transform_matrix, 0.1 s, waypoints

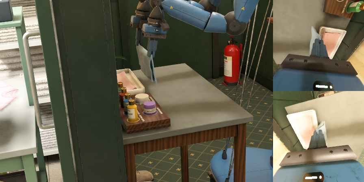R 576 -133 167, 21 3 -98, -97 -13 -21, 4. L 548 82 168, 21 3 -98, 97 13 22, 4. Base. Camera 764 1792 649, -8 -93 -35, -99 11 -7
right matrix: 0.130 -0.969 0.210 0.576 -0.991 -0.127 0.030 -0.133 -0.002 -0.212 -0.977 0.167; gripper: 0.004
left matrix: -0.131 0.968 0.214 0.548 0.991 0.127 0.030 0.082 0.002 0.216 -0.976 0.168; gripper: 0.004
base: 0.000 0.000 0.000

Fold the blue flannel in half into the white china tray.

right matrix: 0.130 -0.953 0.275 0.666 -0.991 -0.124 0.038 -0.133 -0.002 -0.278 -0.961 0.177; gripper: 0.000
left matrix: -0.135 0.926 0.351 0.629 0.991 0.124 0.051 0.084 0.004 0.355 -0.935 0.178; gripper: 0.000
